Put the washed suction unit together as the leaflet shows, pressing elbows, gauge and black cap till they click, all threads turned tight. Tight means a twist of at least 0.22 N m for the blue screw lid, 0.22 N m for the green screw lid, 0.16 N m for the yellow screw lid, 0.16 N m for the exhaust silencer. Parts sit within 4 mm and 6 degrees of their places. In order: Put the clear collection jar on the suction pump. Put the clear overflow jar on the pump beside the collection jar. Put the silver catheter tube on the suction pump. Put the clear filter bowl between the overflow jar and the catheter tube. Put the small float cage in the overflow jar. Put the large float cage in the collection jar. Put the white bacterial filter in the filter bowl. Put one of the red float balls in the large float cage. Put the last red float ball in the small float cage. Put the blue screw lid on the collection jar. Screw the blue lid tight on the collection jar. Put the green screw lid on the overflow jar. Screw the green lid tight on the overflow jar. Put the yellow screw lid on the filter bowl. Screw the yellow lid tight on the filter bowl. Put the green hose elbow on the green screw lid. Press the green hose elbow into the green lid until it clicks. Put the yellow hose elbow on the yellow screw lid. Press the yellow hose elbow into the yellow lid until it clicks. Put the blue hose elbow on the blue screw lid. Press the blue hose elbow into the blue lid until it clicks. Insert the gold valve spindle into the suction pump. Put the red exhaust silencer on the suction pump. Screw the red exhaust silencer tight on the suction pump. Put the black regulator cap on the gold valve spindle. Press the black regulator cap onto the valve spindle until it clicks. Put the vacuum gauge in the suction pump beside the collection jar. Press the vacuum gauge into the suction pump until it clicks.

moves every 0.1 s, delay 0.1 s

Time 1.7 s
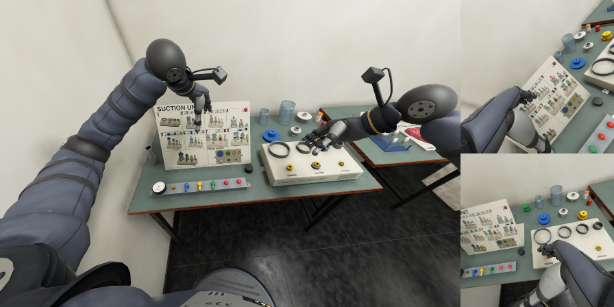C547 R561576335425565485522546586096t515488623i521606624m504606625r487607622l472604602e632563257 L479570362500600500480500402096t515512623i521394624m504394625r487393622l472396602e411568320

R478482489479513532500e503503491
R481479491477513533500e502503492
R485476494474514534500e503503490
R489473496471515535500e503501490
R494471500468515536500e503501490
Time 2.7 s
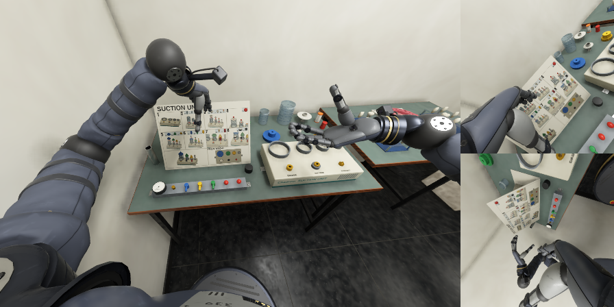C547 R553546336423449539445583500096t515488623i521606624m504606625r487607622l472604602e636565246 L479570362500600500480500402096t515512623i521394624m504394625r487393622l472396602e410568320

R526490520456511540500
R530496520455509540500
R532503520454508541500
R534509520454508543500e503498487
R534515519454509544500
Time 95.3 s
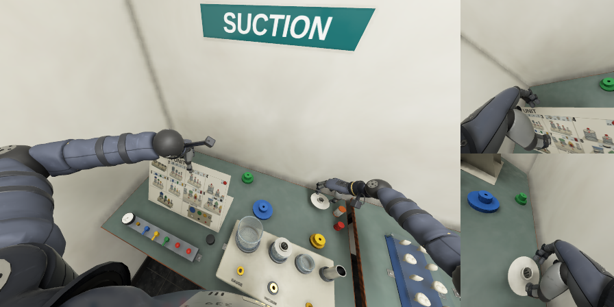C547 R618670342500600500441500580046t515516624i524578626m507577625r490540566l479539559e623592252 L463612349500600500515500401064t515493625i524414625m506414625r490459566l479461560e388563305

hold
R498508500
R497516500
R497519500
R500516500
R500509500
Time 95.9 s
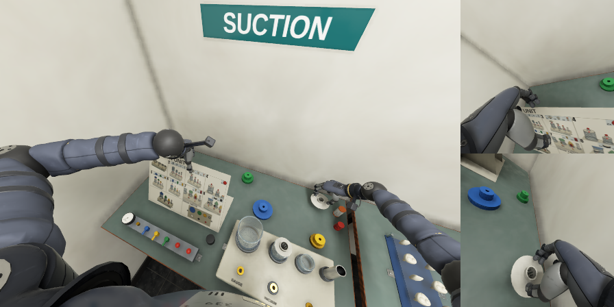C547 R617676342500600500440500580046t515516624i524578626m507577625r490540566l479539559e620595254 L463612349500600500515500401064t515493625i524414625m506414625r490459566l479461560e388563305

hold
hold
Rt500505500i500495500m500496500
hold
Rt500505500i500494500m500495500
Rt500504500i500494500m500496500
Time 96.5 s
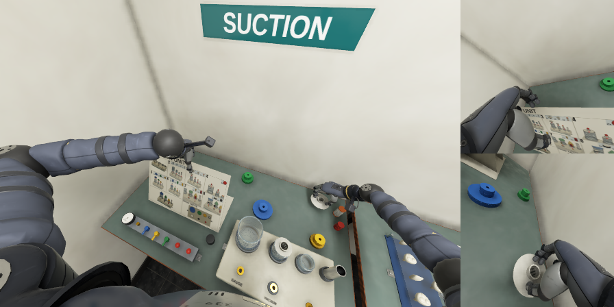C547 R617678342500600500440500580040t515519625i524574626m507574625r490540566l479539559e619596255 L463612349500600500515500401064t515493625i524414625m506414625r490459566l479461560e388563305

Rt500504500i500494500m500496500
Rt500504500i500494500m500496500
Rt500505500i500494500m500496500
Rt500505500i500494500m500496500
Rt500500499i500499500m500496501
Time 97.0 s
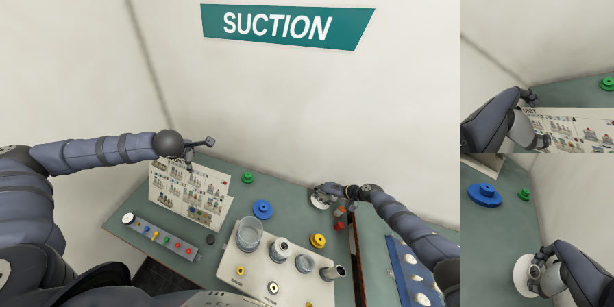C547 R617678342500600500440500580027t515525625i524566626m507568625r490540566l479539559e619596255 L463612349500600500515500401064t515493625i524414625m506414625r490459566l479461560e388563305

Rm500495500
Rt500504499i499496499m500500499
Rt501511498i499493498m500499498r500500499
Rt501517497i499491498m500497498r500500497l501500497
Rt502515497m499495499
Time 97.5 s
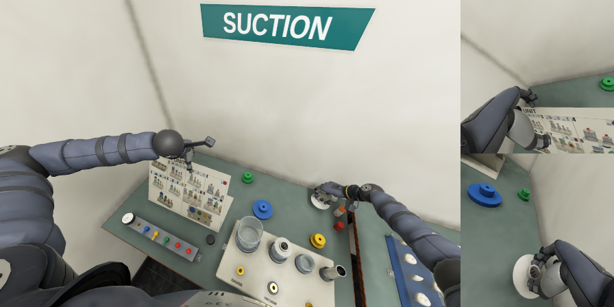C547 R617678342500600500440500580025t515525624i524564626m507566625r490540565l479539559e619596255 L463612349500600500515500401064t515493625i524414625m506414625r490459566l479461560e388563304

Rr500500497
R500494500i498491497m500494498r500500497l501500497e505494499
R500487499
R498478498500498500500i498490497r500500497l500500498
R494473495500496500500t502514496r500501497l500501498
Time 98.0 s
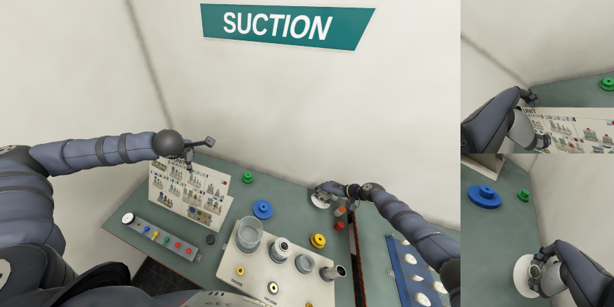C547 R617676342500600500440500580023t514526624i524564626m506565625r490540561l480539555e621594254 L463612349500600500515500401064t515493625i524414625m506414625r490459566l479461560e388563304

R487469491500494500500t503515496
R479467486500491500500r500501498
R472468481500489500500m499494498r499501498l500501499
R468470478500489500500t503517496i498489497
R464473475500488501500t503518495m500493497r499501499
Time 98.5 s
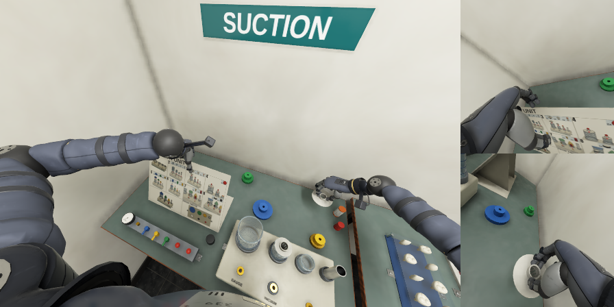C547 R608659336501600500430500572023t515526624i525564626m506565625r490541557l479540552e629586246 L463612349500600500515500401064t515493625i524414625m506414625r490459566l479461560e388563304

R461475473500487501500i498488496r500501499l500501499
R460477473499487501500e508486490
R459478473499486500500r500501499
R459479473500486500500
R458481473500486501500
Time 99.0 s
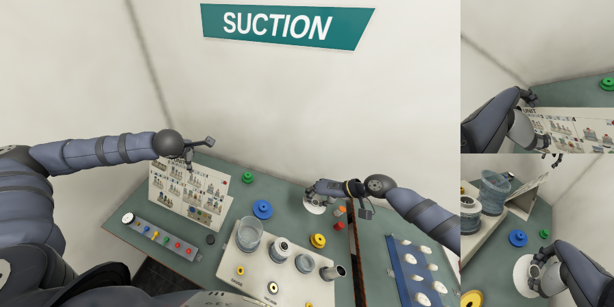C547 R590647323500600500417500555022t515527624i525563626m507564625r490542556l478541551e633579239 L463612349500600500515500401064t515493625i524414625m506414625r490459566l479461560e388563305

R458481474499486501500
R458480475499486500500
R457480476500486500500
R455481478500486501500
R454481480500486501500
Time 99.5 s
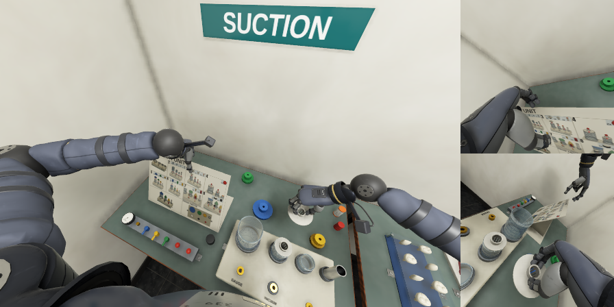C547 R564635308501600500404500529022t515527624i525563626m507564625r490543556l478541551e634578240 L463612349500600500515500401064t515493625i524414625m506414625r490459566l479461560e388563305

R454481481499486500500
R453482484499487500500
R452482488500488501500e481511537
R451484491500488501500e477510541
R452487493500489500500e472512541
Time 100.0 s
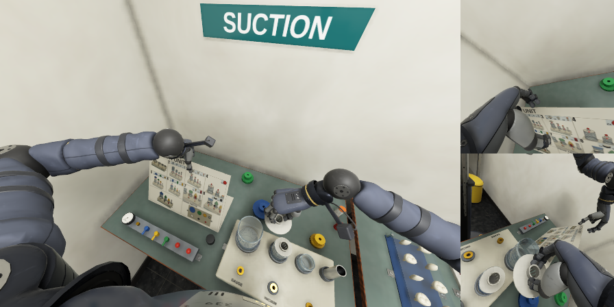C547 R539625299500600500400500505022t515527624i525563626m507564625r490543556l478541551e627584255 L463612349500600500515500401064t515493625i524414625m506414625r490459566l479461560e388563305

R459495494500492500500
R469503496500494500500
R483514497500496501500
R494521499500498501500
R499523499
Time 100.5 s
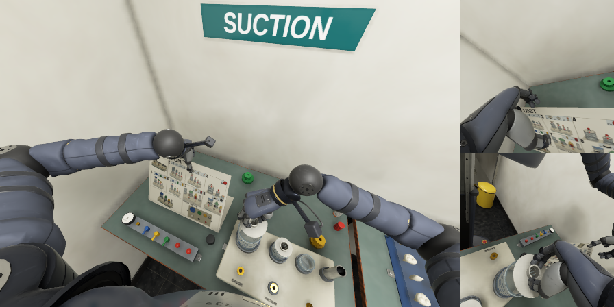C547 R520625297500600500401500490022t515527624i525563626m507564625r490543556l478541551e615590270 L463612349500600500515500401064t515493625i524414625m506414625r490459566l479461560e388563304

R500519500
R500511500
hold
R500500500
hold
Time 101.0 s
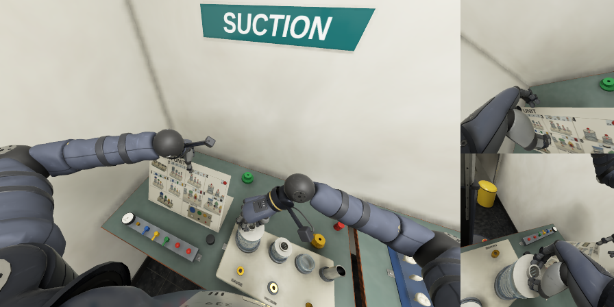C547 R520633297500600500401500489022t515527624i525563626m507564625r490543556l478541551e614594267 L463612349500600500515500401064t515493625i524414625m506414625r490459566l479461560e388563304

Rt504518495i497488496m499494498
hold
hold
R500501500
R500503500499499500500
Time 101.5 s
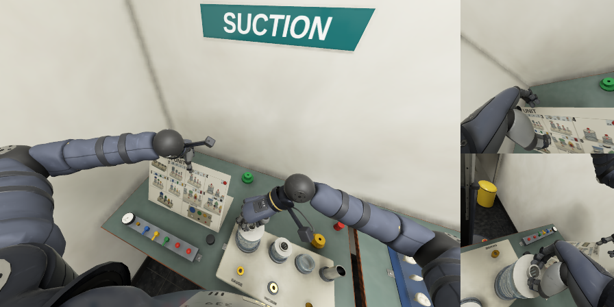C547 R520633296500600500401500489022t515526624i524563626m506564625r490543556l478541551e614594267 L463612349500600500515500401064t515493625i524414625m506414625r490459566l479461560e388563304

R500505500499499501500
R500506500
R501506500
R501505500
R500505500
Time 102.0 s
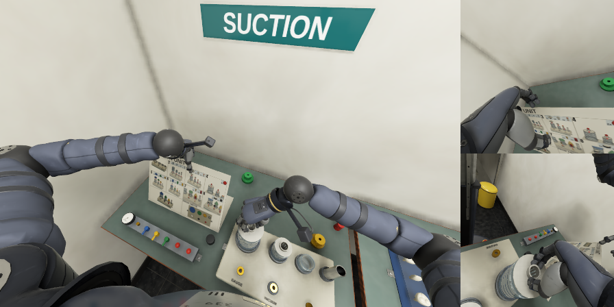C547 R520635297499600499401498489022t515526624i524563626m506564625r490543556l478541551e614594267 L463612349500600500515500401064t515493625i524414625m506414625r490459566l479461560e388563304

R500506500
R500506500
R500505500
hold
hold
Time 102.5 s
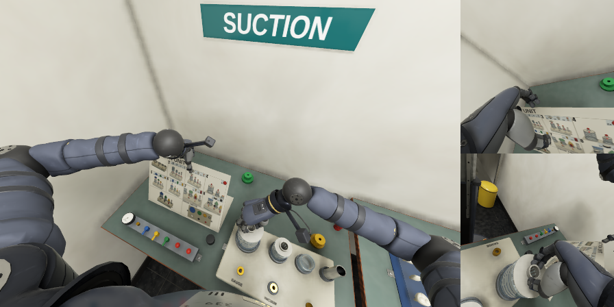C547 R520638297499600499401499489022t515526624i524563626m506564625r490543556l478541551e613596266 L463612349500600500515500401064t515493625i524414625m506414625r490459566l479461560e388563305

Rt502516496i498488496m501495498
Rt501507498i499495498m500498499
Rt500499500i500501500m499500500
R500500500t500498500i500502500m499502500
Rt501497500i500503500m500503500
Rt501497500i500504500m500504500
Rt500492500i500511500m500509500r500499502l500499502
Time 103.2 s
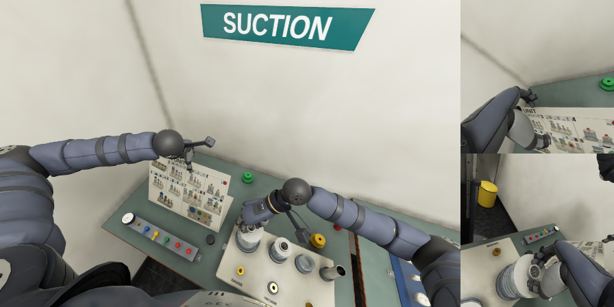C547 R520638297499600499401499489028t515523624i525566626m505567625r490543556l478541551e613596266 L463612349500600500515500401064t515493625i524414625m506414625r490459566l479461560e388563305

Ri499511500m501509500r500498506l500498505
Rr500499505l500499504
Rr500499503
Rr500500502l501500502
Rr500500502
Ri500499500r500500502l500500502
Rr500500502l500500502
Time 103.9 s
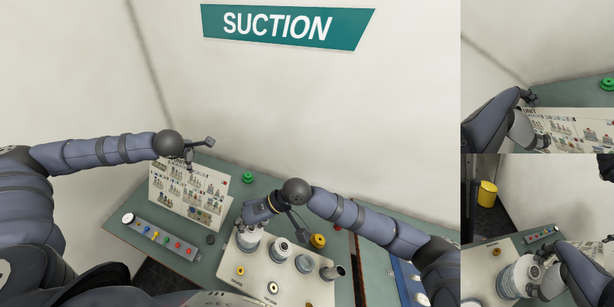C547 R520638297499600499401499489046t515516624i524578626m506577625r490541563l479540557e613596266 L463612349500600500515500401064t515493625i524414625m506414625r490459566l479461560e388563304

R500499499r500500502
R500493499r500500502
R500486500l501500501
R503482501500501500500r500499501
R508483502500502500500
R519489505500504500500l500499501
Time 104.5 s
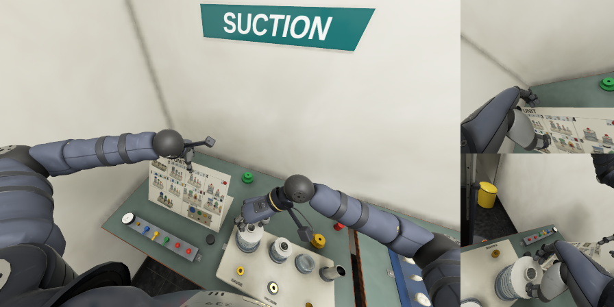C547 R520633297499600499401499489046t515516624i524577626m506577625r490541566l479540559e614594267 L463612349500600500515500401064t515493625i524414625m506414625r490459566l479461560e388563304

R530497508499507500500
R541504511499509500500
R548509513500510500500
R550511514500512500500
R549513513500512499500
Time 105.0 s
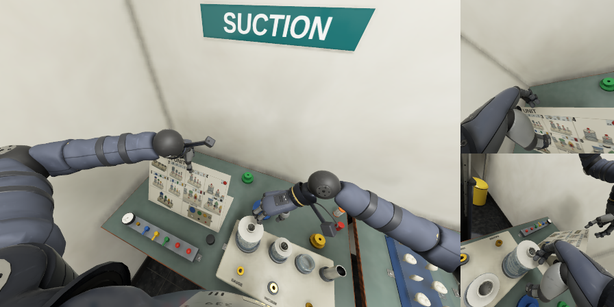C547 R537632301498600499400498502046t515516624i524577626m506577625r490540566l479539560e624587256 L463612349500600500515500401064t515493625i524414625m506414625r490459566l479461560e388563304

R549514514500512499500
R549515514500513499500
R549516513500514500500
R549515513500514500500
R549515513500514499500e507489485
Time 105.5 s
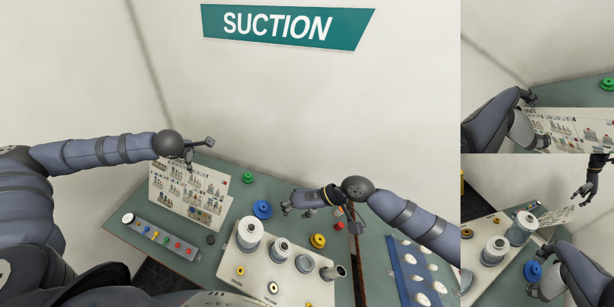C547 R564640308499600499404499526046t515516624i524577626m506577625r490540566l479539560e632581241 L463612349500600500515500401064t515493625i524414625m506414625r490459566l479461560e388563304

R548515514500513499500e506490488
R548515514501513499500
R548515514501514499500
R549515514500514500500
R549516513500513500500
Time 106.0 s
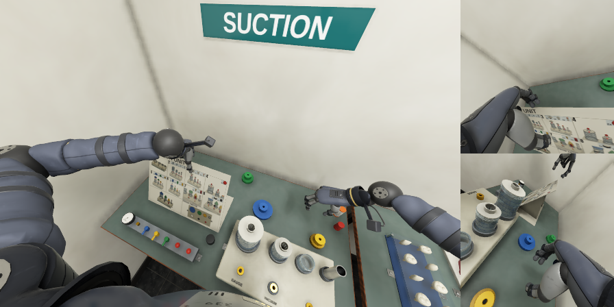C547 R591648316499600500414499550046t515516624i524577626m506577625r490540566l479539560e635576234 L463612349500600500515500401064t515493625i524414625m506414625r490459566l479461560e388563304

R548516513500513499500
R548517513500513499500
R548518514500513499500
R547519513500512499500
R543520512500511499500
